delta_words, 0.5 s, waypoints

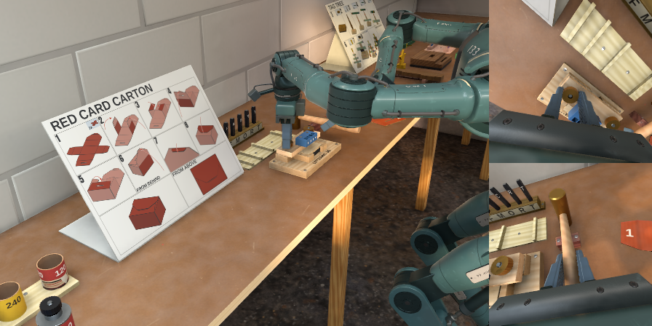R 227 578 1324, -60 68 43, 59 0 81, 23. L 91 542 1147, 0 100 0, 17 0 98, 28. Base. Camera 613, -2 47 88, 100 4 0

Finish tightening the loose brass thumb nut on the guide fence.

R right 0 tipaway 0 close 23 L near 2 cw 63 close 4 B500500500
